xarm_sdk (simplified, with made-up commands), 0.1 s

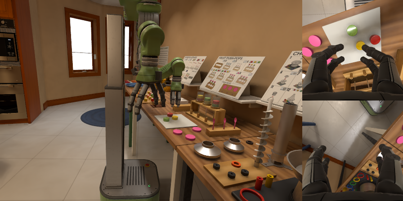R 67 -603 238, 0 0 -100, 71 70 0, 126, tips 18 -74 147, 18 74 147, -18 74 147, -18 -74 147. L 278 -155 129, 0 0 -100, 9 100 0, 44, tips 18 30 146, 18 -30 146, -18 -30 146, -18 30 146. Base. Camera 18 -1222 415, 9 97 -24, 100 -8 5
right.set_servo_cartesian([66.9, -603.2, 237.5, 179.9, 0.0, 134.5])
right.set_gripper_position(850)
right.move_thumb(18.5, -73.8, 146.7)
right.move_index(18.4, 73.7, 146.7)
right.move_middle(-18.4, 73.7, 146.7)
right.move_ring(-18.4, -73.7, 146.7)
left.set_servo_cartesian([277.7, -155.3, 128.9, 179.8, 0.1, 174.9])
left.set_gripper_position(294)
left.move_thumb(18.0, 29.8, 146.4)
left.move_index(18.4, -29.8, 146.1)
left.move_middle(-18.4, -29.8, 146.0)
left.move_ring(-18.4, 29.8, 146.4)
base.move(0.0, 0.0, 0.0)

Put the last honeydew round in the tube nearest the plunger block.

right.set_servo_cartesian([67.1, -603.2, 237.5, 179.9, 0.0, 134.5])
right.move_index(18.4, 73.6, 146.7)
right.move_middle(-18.4, 73.6, 146.7)
left.set_servo_cartesian([245.5, -154.8, 96.8, 179.8, 0.1, 174.2])
left.move_thumb(18.0, 29.9, 146.4)
left.move_index(18.4, -30.0, 146.1)
left.move_middle(-18.4, -30.0, 146.0)
left.move_ring(-18.4, 30.0, 146.4)
base.move(-0.1, -0.1, 0.0)
